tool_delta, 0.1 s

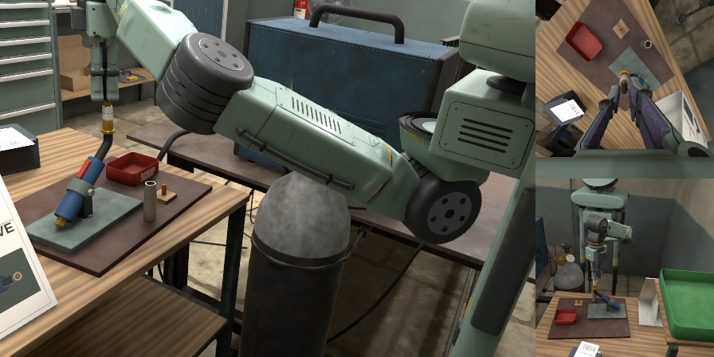R -262 248 834, 0 100 0, 42 0 -91, 15. Camera 502, 5 42 91, 99 -12 0

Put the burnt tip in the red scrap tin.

R500497501500500558500
